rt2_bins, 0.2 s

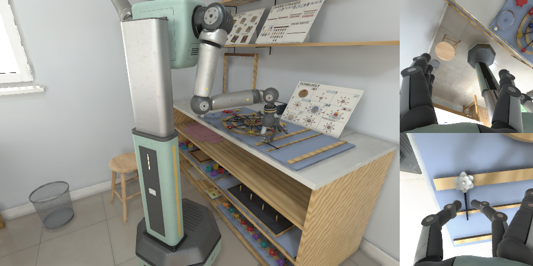R 249 -460 854, 9 -6 -99, 87 -49 11, 17, tips 0 -18 145, 23 103 129, 0 16 147, -23 103 129. L 411 330 1315, 0 0 -100, 0 -100 0, 126, tips 0 76 145, 23 -74 147, 0 -74 147, -23 -74 147. Base. Camera -792 -690 1308, 78 50 -38, 53 -85 -2

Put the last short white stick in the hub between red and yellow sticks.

0 128 128 128 128 128 128 221 128 128 128 128 128 128 128 128 128 128 128 128 128 128 128 128 128 128 0 128 128 128 128 128 128 128 128 128 128 128 128 128 128 128
